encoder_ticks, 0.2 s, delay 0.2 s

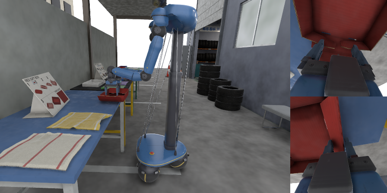R joints -9 4 94 0 -98 12, 456 -153 842, 0 0 -100, -5 -100 0, 39. L joints -15 9 94 0 -102 -77, 478 110 875, 1 0 -100, -100 4 -1, 92. Torso joints 751. Base. Camera 195 1505 1232, -2 -97 -26, -100 1 3
1943,2095,3120,2051,928,2188,39,1880,2151,3116,2048,882,1167,92,751,0,0,2048

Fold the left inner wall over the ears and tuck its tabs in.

1954,2094,3103,2051,945,2176,27,1881,2151,3104,2050,890,1167,94,751,0,0,2048
